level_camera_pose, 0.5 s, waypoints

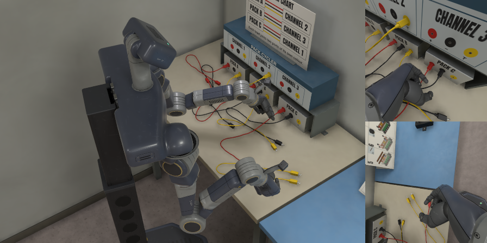R 249 1235 999, 29 44 85, 34 78 -52, 13, tips 16 27 124, 15 67 125, 7 43 74, -10 40 66, -22 39 59. L 312 1338 1421, 56 75 -35, -16 -31 -94, 13, tips 15 -27 124, 15 -67 125, 6 -43 74, -10 -40 66, -22 -39 59. Base. Camera 2266, -4 69 72, 100 6 0
R562809500529544585534578448013t500500500i500500500m500500500r500500500l500500500 L578834605556575465484469406013t500500500i500500500m500500500r500500500l500500500 B500500500

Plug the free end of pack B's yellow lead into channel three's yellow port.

Rt501501500i500501500m500500499l500500499 L573835588529580447419492442013r500500499
